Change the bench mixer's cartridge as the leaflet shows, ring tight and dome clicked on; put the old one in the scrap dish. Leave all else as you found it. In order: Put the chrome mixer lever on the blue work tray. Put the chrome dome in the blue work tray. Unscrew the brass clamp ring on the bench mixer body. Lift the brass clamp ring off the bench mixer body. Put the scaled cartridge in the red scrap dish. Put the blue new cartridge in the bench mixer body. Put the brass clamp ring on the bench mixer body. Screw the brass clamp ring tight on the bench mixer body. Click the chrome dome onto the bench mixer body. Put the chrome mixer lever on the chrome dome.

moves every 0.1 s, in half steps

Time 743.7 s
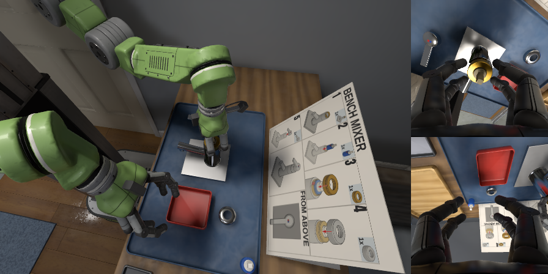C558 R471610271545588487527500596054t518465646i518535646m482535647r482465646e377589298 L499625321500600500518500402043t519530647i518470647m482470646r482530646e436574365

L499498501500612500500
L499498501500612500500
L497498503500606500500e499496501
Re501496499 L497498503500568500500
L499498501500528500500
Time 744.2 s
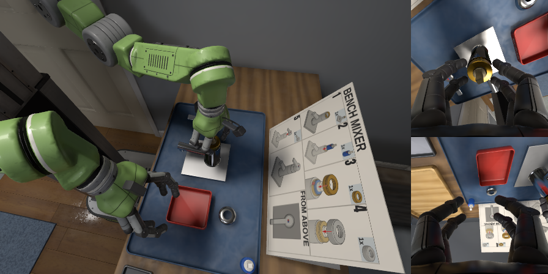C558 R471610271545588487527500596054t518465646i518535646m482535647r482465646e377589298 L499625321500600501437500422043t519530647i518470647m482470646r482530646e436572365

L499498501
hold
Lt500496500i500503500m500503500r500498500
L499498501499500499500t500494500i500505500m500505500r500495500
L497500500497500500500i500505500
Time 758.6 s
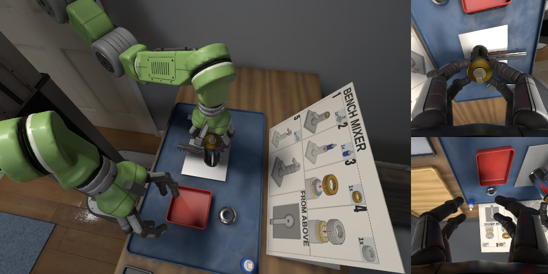C558 R471610271545588487527500596054t518465646i518535646m482535647r482465646e377589298 L499624321500600500407500538031t519524647i518477646m482476647r482525646e438580364

L499498501500520500500t499506500i500494500m500494500r500505500
L497498503500544500500t499507500m500494500r500506500
L497498503500570500500t499505500m500496500
L497500503500594500500t500501500r500501500
L499500501500608500500
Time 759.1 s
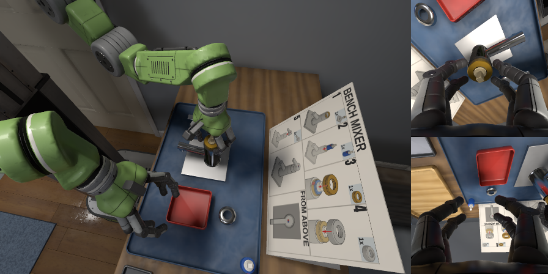C558 R471610271545588487527500596054t518465646i518535646m482535647r482465646e377589298 L499623321500600500434500575043t518530647i518471647m482471647r482531647e438580364

L497500503500612500500
L499498501500612500500
L496498502500612500500
L496498502500612500500
L499498501500612500500
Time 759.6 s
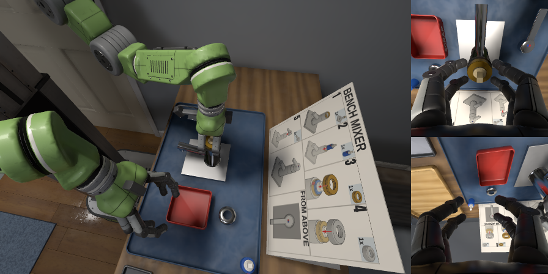C558 R471610271545588487527500596054t518465646i518535646m482535647r482465646e377589298 L499624321500600500528500596043t519530647i518471647m482471647r482530647e437579364

L500498503500612500500
L497498503500612500500
L497498503500612500500
L499500501500612500500
L499498501500612500500
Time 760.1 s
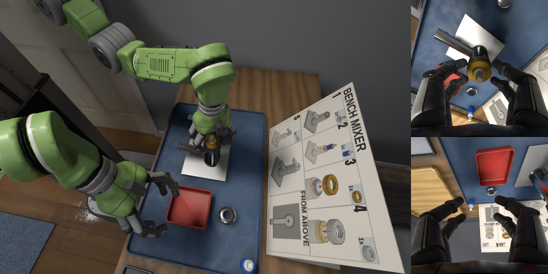C558 R471610271545588487527500596054t518465646i518535646m482535647r482465646e377589298 L499624321500600500596500529043t519530647i518471647m482471647r482530647e437577364

L499498501500612500500
L496498502500612500500
L497498503500612500500e499498501
L499498501499612499500
L499500501500612500500
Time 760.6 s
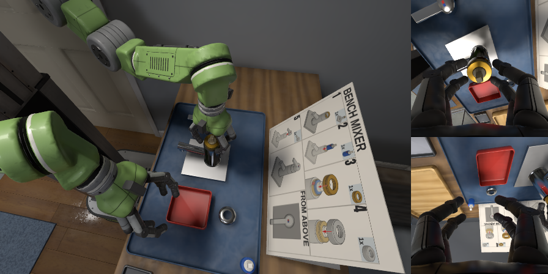C558 R471610271545588487527500596054t518465646i518535646m482535647r482465646e377589298 L499624321500600500577500436043t519530647i518471647m482471647r482530647e437576364

L499498501500612500500
L497498503500612500500
L497498503499612499500
L497498503500612500500
L499498501500614500500
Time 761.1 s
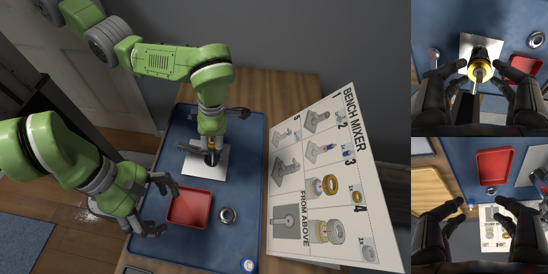C558 R471610271545588487527500596054t518465646i518535646m482535647r482465646e377589298 L499624321500600500488500401043t519530647i518471647m482471647r482530647e436573365

L499498501500612500500
L499500501500588500500
L499498501500546500500
hold
hold
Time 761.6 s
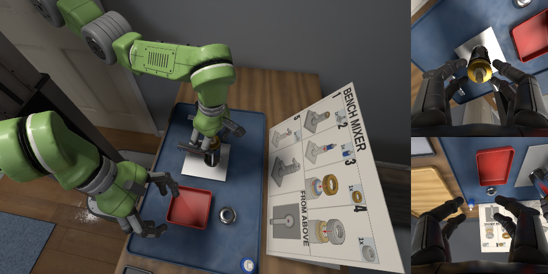C558 R471610271545588487527500596054t518465646i518535646m482535647r482465646e377589298 L499624321500600501433500426043t519530647i518471647m482471647r482530647e436571364

L497500503
Lt500495500i500505500m500505500r500495500
L496502502497500500500
L496502502t500495500i500505500m500505500r500495500
Lt500495500i500505500m500505500r500495500
Lt500495500i500501500m500505500r500495500
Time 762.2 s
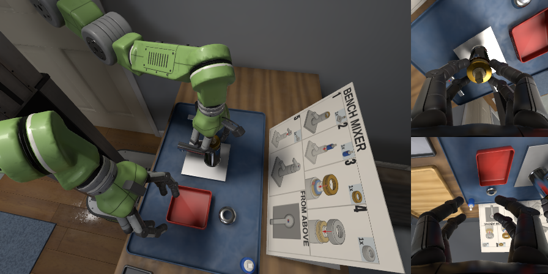C558 R471610271545588487527500596054t518465646i518535646m482535647r482465646e377589298 L499624321500600499433499425032t519524647i518476647m482476647r482524647e436572365

Lt500499500i500499500m500501500r500495500
L497498503500496500500t500496498i500507498m500506498r500494498
L497498503500488500500t500490496i500517495m500516494r500485495
L499498501500472500500t500487495i500520493m500519493r500483493
L499498501500454500500m500517494r500484494
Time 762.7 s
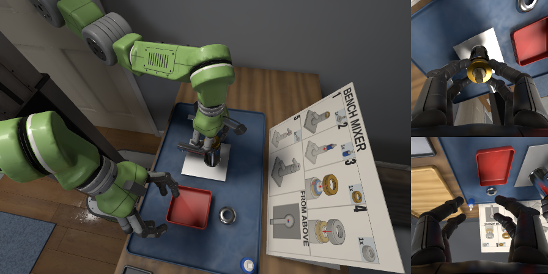C558 R471610271545588487527500596054t518465646i518535646m482535647r482465646e377589298 L499624321500600500444499417028t519522646i518477646m482479646r482521646e436572365

L499498501500432500500i500518494
L497498500500408500500r500485495
L497496500501394499500t499488496i500518494m500517494r500484494
L499498501501388499500t499486495i500521493m500519493r500481493
L499498501500388500500t499484495i500523492m500521492r500479492
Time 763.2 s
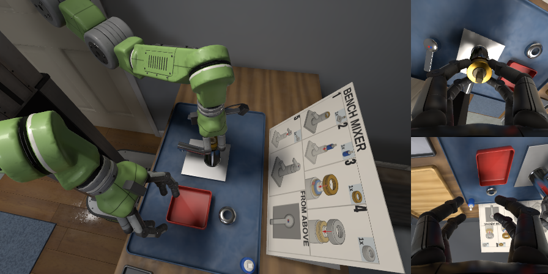C558 R471610271545588487527500596054t518465646i518535646m482535647r482465646e377589298 L499624321500600500526500403028t519521646i518478646m482479646r482521646e436574365

L497496503499388499500t499484494i500524491m500523491r500478491
L497498503500388500500
L499498501500388500500
L499498501500388500500
L497498503500388500500
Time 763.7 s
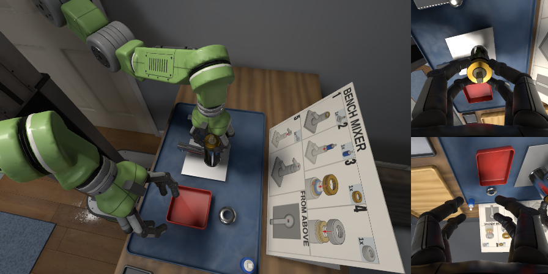C558 R471610271545588487527500596054t518465646i518535646m482535647r482465646e377589298 L499624321501600500595499469027t519521646i518478646m482479646r482521646e436577364

L497498503500388500500
L497498503500388500500
L497498503500388500500
L497498503500388500500
L497498503500388500500
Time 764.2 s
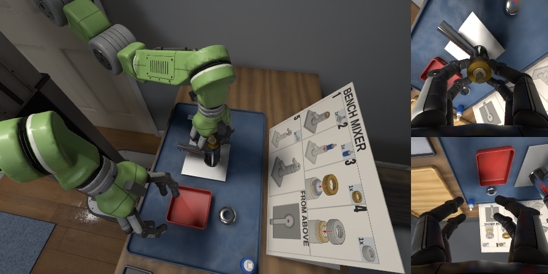C558 R471610271545588487527500596054t518465646i518535646m482535647r482465646e377589298 L499624321500600501578499562027t519521646i518478646m482479646r482521646e437578364

L497498503500388500500
L497498503500388500500
L496498502500388500500
L496498502499388499500
L496498502497388500500
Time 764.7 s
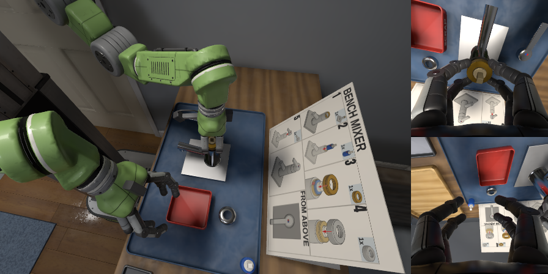C558 R471610271545588487527500596054t518465646i518535646m482535647r482465646e377589298 L499624321500600501490499600027t519521646i518478646m482479646r482521646e437580364

L497496503499388501500
L496496502500388500500
L497494500500388500500
L496494502500388500500
L496494502500412500500
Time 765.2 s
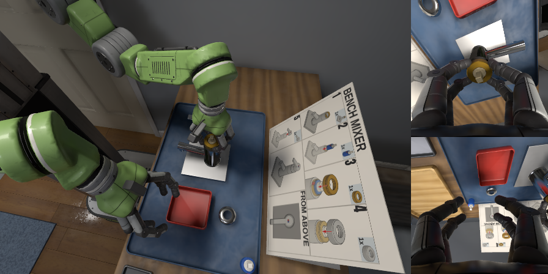C558 R471610271545588487527500596054t518465646i518535646m482535647r482465646e377589298 L498624321499600500412499547027t519521646i518478646m482479646r482521646e438580364

L499496501500454500500
hold
hold
hold
L497498503
Rt500502500i500497500m500497500r500503500 L497496503
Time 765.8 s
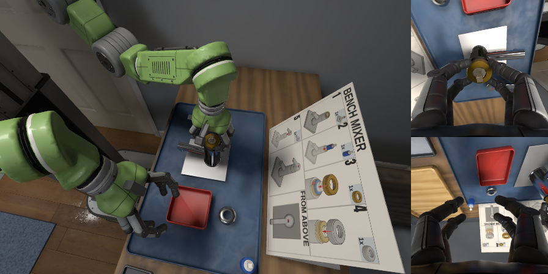C558 R471610271545588487527500596054t518465646i518535646m482535647r482465646e377589298 L499623321499600500407499537027t519521646i518478646m482479646r482521646e438580364

Rt500508500i500495500m500492500r500505500 L497482503
R499500501500502500500t500506500m500495500 L499466501
Ri500495500m500495500r500505500 L499456501
R500498506500500500500t500504500i500495500m500495500r500505500 L496456504
R508496524500498500500i500495500r500505500 L493462520498498496500
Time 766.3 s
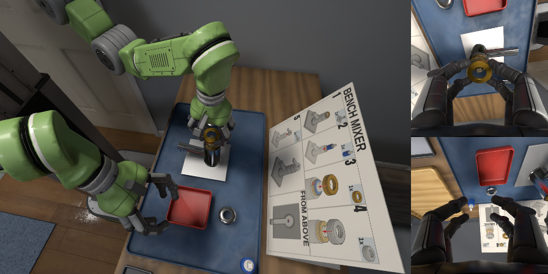C558 R472610272545588487527500596039t518473646i518528647m482527647r482472646e377589298 L498615321499600499407500537027t519521646i518478646m482479646r482521646e439578363

R519492544500496500500t500502500i500496499m500496499r500504499 L485470543498494490500
R532490569500496500500t500508498i500488497m500488497r500512497e524490500 L475484572495488485500
R542486588500496500500t500502499i500497499m500496499r500503499 L468494592493486481500
R546484598500494500500t500507498i500490497m500489497r500510497 L465500605495484479500
R548486599500494500500t500496502i500505502m500506502r500495502 L466504607495484479500
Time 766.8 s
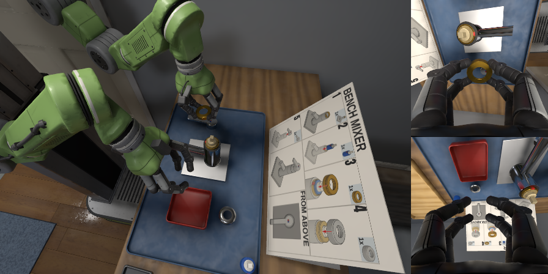C558 R482607291545589488524501597023t518480645i518518644m482517644r482481644e384588298 L492612341516599495405517526027t519521646i518478646m482479646r482521646e426588375

R549486598501494499500 L466504604492484479500
R549488598501494499500m500508502 L466504604492484479500
R548486597501494499500 L466504601492484479500m501522492r501478491
R544486591501494499500 L467504597490484481500
R537488576 L472504582492488485500
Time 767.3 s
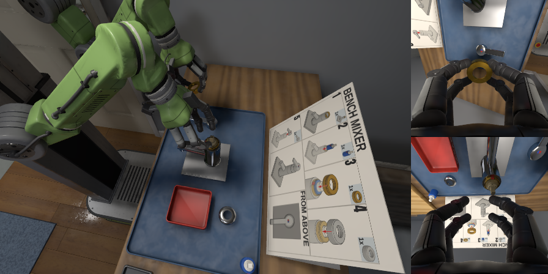C558 R494604316546588490519501598034t518475647i518525647m482525647r482475647e398585304 L485612366535593489407536511027t519521646i518478646m482479646r482521646e406599391

R527490559501496499500 L479502562495490488500
R514494532 L486502533498494493500
L493500510
hold
hold
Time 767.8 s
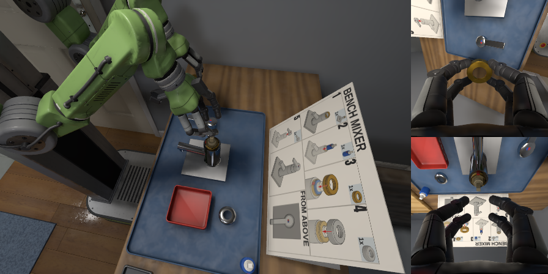C558 R497604321546588491518500598034t518475647i518525647m482525647r482475647e402583307 L483613372539592489408540507027t519521646i518478646m482479646r482521646e398601394

hold
Le486484504
R499498499 L497502500
hold
L497500497
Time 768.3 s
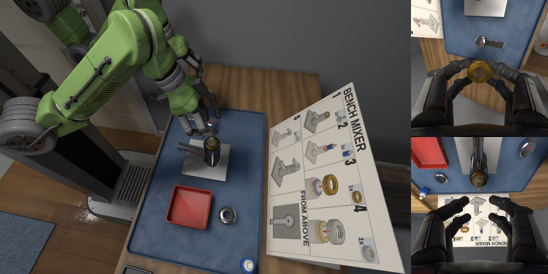C558 R497604321546588491518500598034t518475647i518525647m482525647r482475647e402583307 L483613372539592489408539508027t519521646i518478646m482479646r482521646e398601394

Le486484504
Le486484504
hold
hold
R510520498t500504500i500497500m500497500r500503500
R520542496t500506500i500495500m500495500r500505500
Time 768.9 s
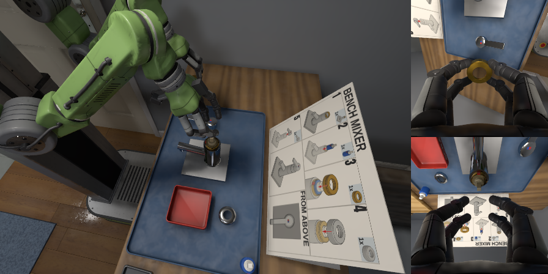C558 R498605321546588491518500598033t518476647i518524647m482525647r482476647e403584307 L483613372539592489408539508027t519521646i518478646m482479646r482521646e398601394

R520552496t500506500i500495500r500505500
R514548496t500506500i500495500m500495500r500505500
R507542495t500506500i500495500m500495500r500505500
R501530499t500506500i500495500m500495500r500505500
R497514500t500506500i500495500m500495500r500505500
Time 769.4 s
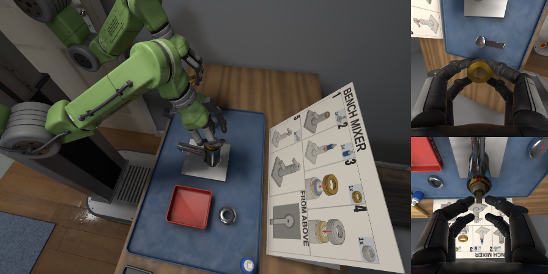C558 R502617320546588491518500598015t518486647i518517647m482517647r482483647e403587307 L483613372539592489408539508027t519521646i518478646m482479646r482521646e398601394

R497504500t500506500i500495500m500495500r500505500
Rt500506500i500495500m500495500r500505500
Rt500501499i500495500m500495500r500505500
Ri500499500m500495500r500505500
R497500500501500501500m500495500r500505500
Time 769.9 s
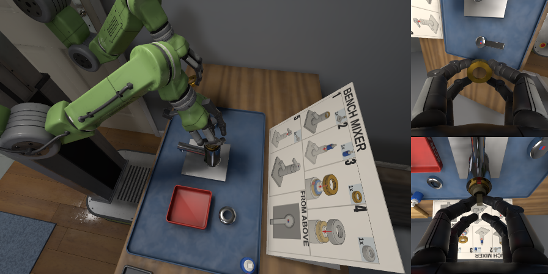C558 R502617320546588491518500598008t518489647i518512647m482510647r482490647e402587307 L483613372539592489408539508027t519521646i518478646m482479646r482521646e398601394

Rm500495500r500505500
Ri500497499m500499499r500501499
Rt500509496i500485494m500489494r500512494 Lt499484494i501524490m501522492r501478491
Rt500517492i500474487m500478487r500523487
Rt500523488i500468481m500471482r500529481
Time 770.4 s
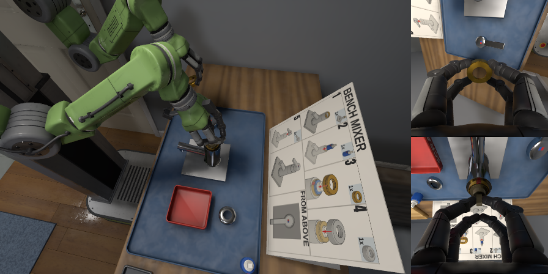C558 R502618320546589492518500598005t518490646i518510646m482506645r482495645e402587306 L483613372539592489408539508027t519521646i518478646m482479646r482521646e398601394

hold
hold
hold
R499494499
R499480499
R497464500
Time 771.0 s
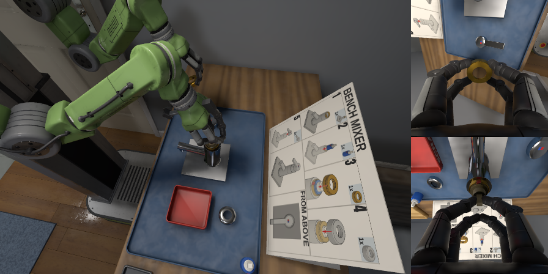C558 R502616320546589492518500598004t518491646i518510646m482505645r482496645e403587307 L483613372539592489408539508027t519521646i518478646m482479646r482521646e398601394

R497454500
R497452497 Li501524491m501522492r501478492
R489456482 Li501524491m501522492r501478492
R478460462 Li501524491m501522492r501478492
R464470433 Li501524490m501522491r501478491
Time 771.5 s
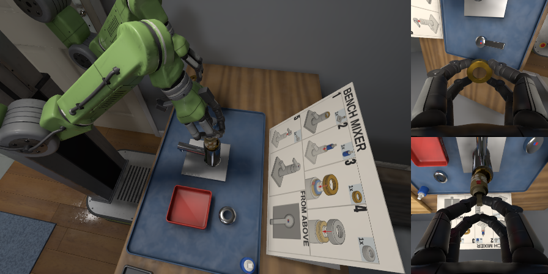C558 R500605317546588492518500598004t518491646i518510646m482505645r482496645e404584306 L483613372539592489408539508027t519521646i518478646m482479646r482521646e398601394

R453480412500498500500 Li501524490m501522491r501478491
R447500404 Li501524490m501522491r501478491
R450520406 Li501524490m501522491r501478491
R456548417 Li501524490m501521491r501478491
R462572431 Li501524490m501521491r501478491
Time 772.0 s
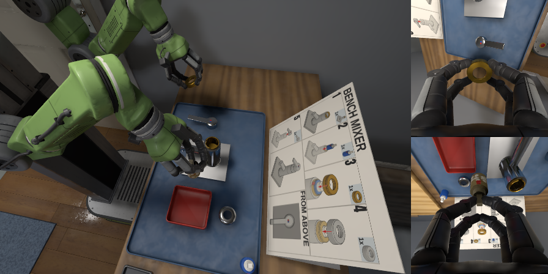C558 R488607294546588493517499599004t518491646i518510646m482505645r482496645e391588299 L482613372539592489408539508027t519521646i518478646m482480646r482521646e398601394

R467588441497500500500 Li501524490m501521492r501478491
R472590448 Li501524490m501521492r501478491
R475576459 Li501524490m501521492r501478491
R480558471500500500500 Li501524490m501521492r501478491
R488532484 Li501524490m501521492r501478491
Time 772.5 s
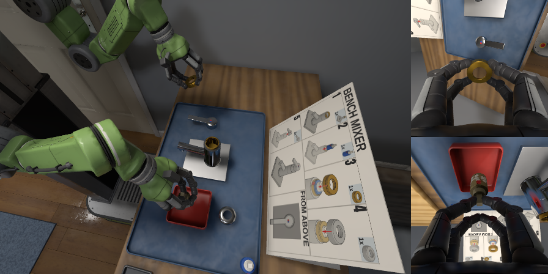C558 R482628282546589493516500599004t518491646i518510646m482505645r482496645e380593298 L483613372539592489408539508027t519521646i518478646m482480646r482521646e398601394

Li501524490m501521492r501478491
Li501524490m501521492r501478491
Li501524490m501521492r501478491
Li501524490m501521492r501478491
Li501524490m501521492r501478491
R499498501 Li501524490m501521492r501478491
Li501524490m501521492r501478491
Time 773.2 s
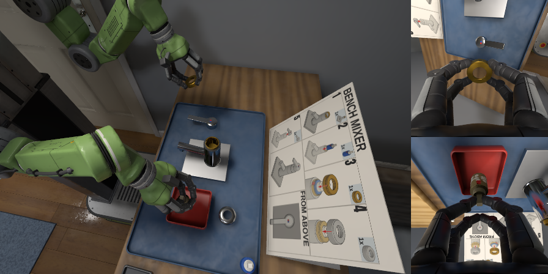C558 R482629281546589492516500599004t518491646i518510646m482505645r482496645e379594298 L483613372539592489408539508027t519521646i518478646m482480646r482521646e398601394

R499498501 Li501524490m501521492r501478491
Li501524490m501521492r501478491
Li501524490m501521492r501478491
Li501524490m501521492r501478491
R499508501 Li501524490m502521492r501478491
R499524499 Li501524490m502521492r502478491
R499538499501500501500 Li502524490m502521492r502478491
R499544499 Li502524490m502521492r502478491
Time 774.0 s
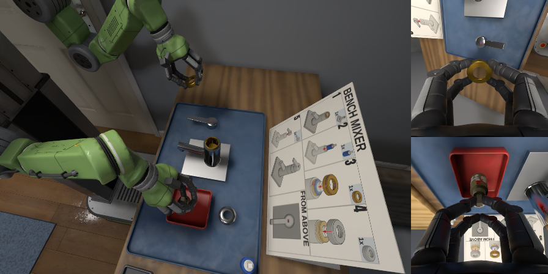C558 R482634281546589493516500599004t518491646i518510646m482505645r482496645e379594298 L483613372539592489408539508027t519521646i518478646m482480646r482521646e398601394

R499538499503500500500 Li502524490m502521492r502478491
R497528500 Li502524490m502521492r502478491
R497516500 Li502524490m502521492r502478491
Li502524490m502521492r502478491
Li502524490m502521492r502478491
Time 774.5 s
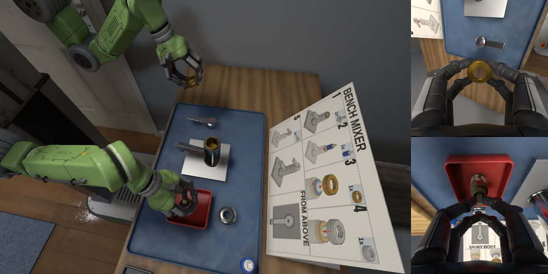C558 R482640281545589494516498599004t518491646i518510646m482505645r482496645e378595298 L483613372539592489408539508027t519521646i518478646m482480646r482521646e398601394

Li502524490m502521492r502478491
Li502524490m502521492r502478491
Rt500511495i500483493m500485493r500515493 Li502524490m502521492r502478491
Rt500499500i500499500m500499500r500501500 Li502524490m502521492r502478491
Ri500501500m500501500r500499500 Li502524490m502521492r502478491
Rt500499500i500501500m500501500r500499500 Li502524490m502521492r502478491
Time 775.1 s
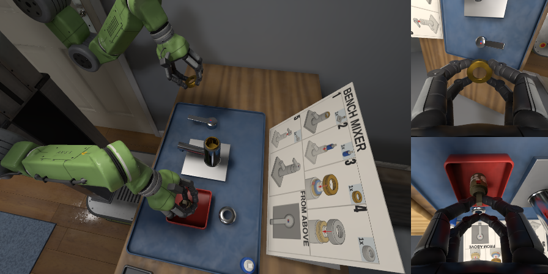C558 R482640281546589494516498599008t518488647i518512647m482507646r482494646e378595298 L483613372539592489408539508027t519521646i518478646m482480646r482521646e398601394

Rt500499499i500502499m500501499r500499499 Li502524490m502521492r502478491
Rt500498499i500502499m500502499r500498499 Li502524490m502521492r502478491
R500488500499498501500t500491500i500508499m500510500r500489500 Li502524490m502521492r502478491
R500468497496492502500t500486500i500513500m500516501r500483501 Li502524490m502521492r502478491
R505460491487476502500t500487500i500513500m500518501r500482501 Li502524490m502521492r502478491
R513470482476456503500t500492500 Li502524490m502521492r502478491
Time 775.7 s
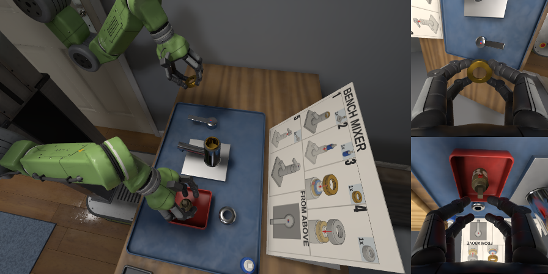C558 R482635280545589494509503600032t518475646i518523646m482521646r482479646e380594298 L483613372539592489408539508027t519521646i518478646m482480646r482521646e398601394

R519484476469440504500r500493500 Li502524490m502521492r502478491
R521490473465434506500 Li502524490m502521492r502478491
R520492472465432506500 Li502524490m502521492r502478491
R521492473463432505500 Li502524490m502521492r502478491
R518492474463434505500 Li502524490m502521492r502478491
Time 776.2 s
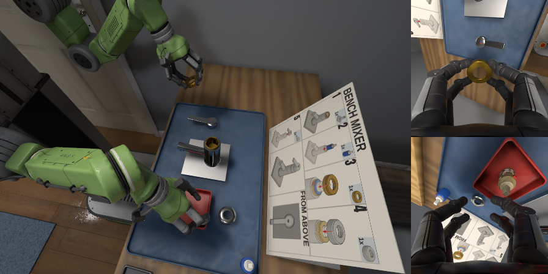C558 R488633274545589493454530584039t518472646i518527646m482528646r482472646e386593296 L483613372539592489408539508027t519521646i518478646m482480646r482521646e398601394

R518492474463434505500 Li502524490m502521492r502478491
R518492474465434506500 Li502524490m502521492r502478491
R521492473465432506500 Li502524490m502521492r502478491
R521492473464432508500 Li502524490m502521492r502478491
R521492473464434508500 Li502524490m502521492r502478491
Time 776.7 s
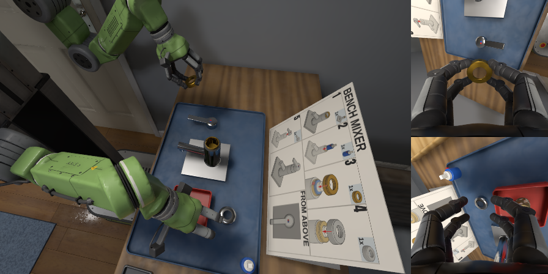C558 R494631267545589492416545531039t518472646i518528646m482528646r482472646e393590293 L483613372539592489408539508027t519521646i518478646m482480646r482521646e398601394

R518492474465434506500 Li502524490m502521492r502478491
R518492474465434506500 Li502524490m502521492r502478491
R518492474465432506500 Li502524490m502521492r502478491
R520492475464432508500 Li502524490m502521492r502478491
R521492473464434508500 Li502524490m502521492r502478491
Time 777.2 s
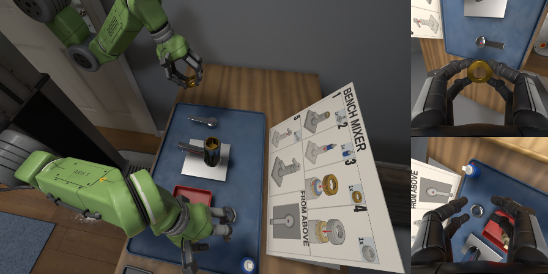C558 R499630260544589490415539465039t518472646i518528646m482528646r482472646e400588290 L483613372539592489408539508027t519521646i518478646m482480646r482521646e398601394

R520492472464434508500 Li502524490m502521492r502478491
R520490472465432506500 Li502524490m502521492r502478491
R520490475464432508500 Li502524490m502521492r502478491
R520490475465434509500 Li502524490m502521492r502478491
R518492474465434509500 Li502524490m502521492r502478491
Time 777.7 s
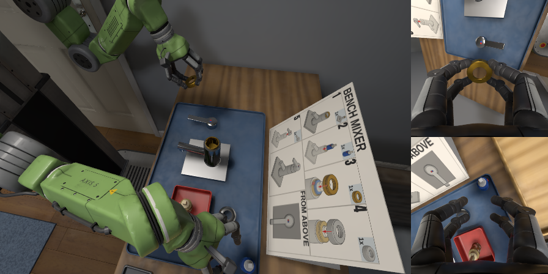C558 R505628253544589489450514414039t518472646i518528646m482528646r482472646e406584287 L483613372539592489408539508027t519521646i518478646m482480646r482521646e398601394

R518492474466436507500 Li502524490m502521492r502478491
R517494478466440507500 Li502524490m502521492r502478491
R513492482476454506500e516484491 Li502524490m502521492r502478491
R505496491487476502500e508488494 Li502524490m502521492r502478491
Li502524490m502521492r502478491
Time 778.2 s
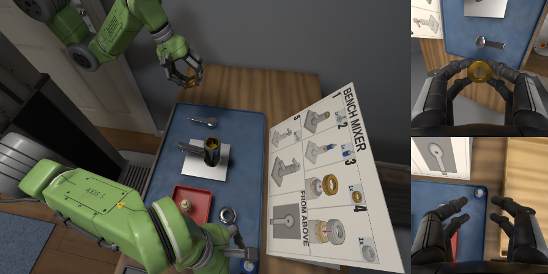C558 R510627247545589488492490401039t518472646i518528646m482528646r482472646e410581284 L483613372539592489408539507027t519521646i518478646m482480646r482521646e397600394

Li502524490m502521492r502478491
Li502524490m502521492r502478491
Li502524490m502521492r502478491
R500502500500500503500t500502500i500498500m500498500r500502500 Li502524490m502521492r502478491
R508516497506500514500t500504500i500496500m500496500r500504500 Li502524490m502521492r502478491
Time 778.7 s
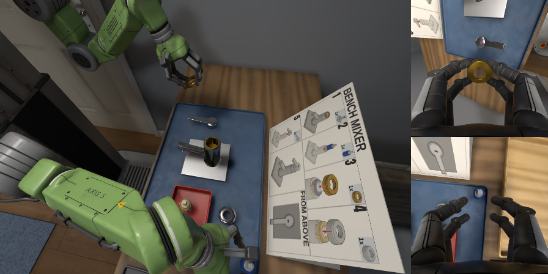C558 R510628247543589488492490401038t518473646i518527646m482527646r482473646e411580284 L482613372539592489408539508027t519521646i518478646m482480646r482521646e397600394

R519530493511502526500t500504500 Li502524490m502521492r502478491
R528536490513502533500t500504500i500496500m500496500r500504500 Li502524490m502521492r502478491
R528540490512502535500t500504500i500496500m500496500r500504500 Li502524490m502521492r502478491
R522542490511500529500t500504500i500496500r500504500 Li502524490m502521492r502478491
R514542494510500522500t500504500i500496500m500496500r500504500 Li502524490m502521492r502478491
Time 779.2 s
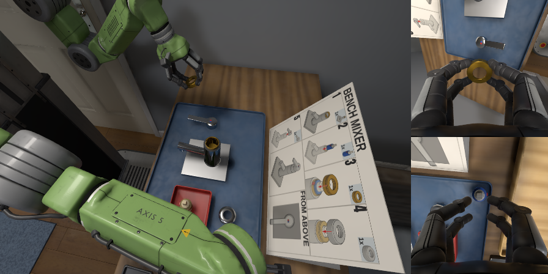C558 R515639245517599498493499400025t518480646i518521646m482521646r482479646e432567276 L483613372539592489408539508027t519521646i518478646m482480646r482521646e397600394

R504534498505500512500t500504500i500496500m500496500r500504500 Li502524490m502521492r502478491
R499524501t500504500i500496500r500504500 Li502524490m502521492r502478491
R496514502t500504500i500496500m500496500r500504500 Li502524490m502521492r502478491
Rt500504500i500496500m500496500r500504500 Li502524490m502521492r502478491
Rt500504500i500496500r500504500 Li502524490m502521492r502478491
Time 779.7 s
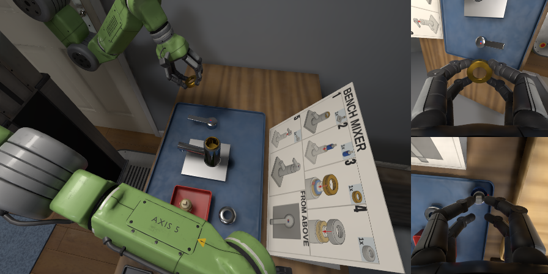C558 R516644245513599499492500400015t518485646i518516646m482517646r482484646e438562273 L482613372539592489408539508027t519521646i518478646m482480646r482521646e397600394

Rt500504500i500496500m500496500r500504500 Li502524490m502521492r502478491
Rt500504500i500496500m500496500r500504500 Li502524490m502521492r502478491
Rt500504500i500496500r500504500 Li502524490m502521492r502478491
R497496503t500499500i500501500m500496500r500504500 Li502524490m502521492r502478491
R497498503500502500500i500501500m500496500r500504500 Li502524490m502521492r502478491
